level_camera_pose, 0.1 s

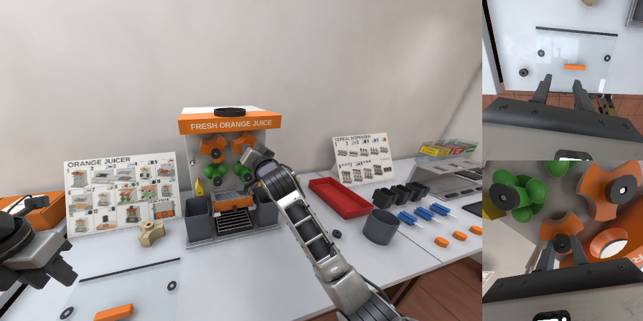R 27 195 500, -26 0 97, -80 -55 -22, 29. L -368 348 189, -1 99 15, 100 0 9, 42. Base. Camera 541, 0 42 91, 100 0 0
R507549375474500597420445478029 L408587297499599515600500509042 B500500500

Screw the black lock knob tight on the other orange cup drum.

R506549375474500596454412487000
